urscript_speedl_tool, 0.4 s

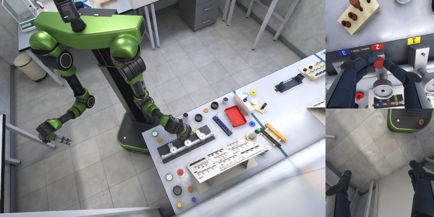R -848 1110 390, 0 100 0, 100 0 -7, 126, tips 0 -75 146, 12 74 147, -12 74 147. L 28 1155 404, 1 100 -2, 99 -1 15, 12, tips 0 15 144, 12 -13 145, -12 -15 145. Base. Camera 1218, -9 87 48, 99 10 0

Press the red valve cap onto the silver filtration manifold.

speedl(in_tool([0.001, -0.002, 0.000, -0.01, 0.00, 0.00]), a=5) # right
rq_move(0) # right
set_thumb([0.000, 0.000, 0.000]) # right
set_index([0.000, 0.000, 0.000]) # right
set_middle([0.000, 0.000, 0.000]) # right
speedl(in_tool([0.003, -0.001, 0.012, 0.00, 0.00, 0.00]), a=5) # left
rq_move(254) # left
set_thumb([0.000, 0.000, 0.000]) # left
set_index([0.000, 0.000, 0.000]) # left
set_middle([0.000, 0.000, 0.000]) # left
set_base([0.000, 0.000, 0.000])
